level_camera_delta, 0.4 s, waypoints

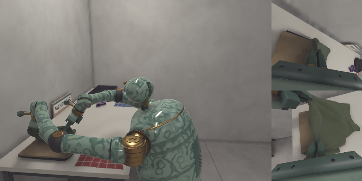R -409 511 1079, -58 81 3, 6 1 100, 7. L -594 507 1090, -43 75 50, 7 -52 85, 5. Base. Camera 1436, 0 25 97, 100 0 0

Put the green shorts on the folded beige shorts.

R495550440532501493499 L494551442510507490495 B500500500
